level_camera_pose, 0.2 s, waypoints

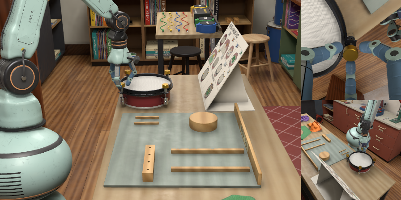R -129 581 1597, 1 100 1, -95 1 -30, 32, tips 0 -24 146, 21 12 146, -21 12 146. Base. Camera 1538, -1 38 93, 100 3 0
R468645649501600501405501470032t500500500i500500500m500500500 B500500500

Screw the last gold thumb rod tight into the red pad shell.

R468645649501600501404501471031t500502500i498499500m502499500
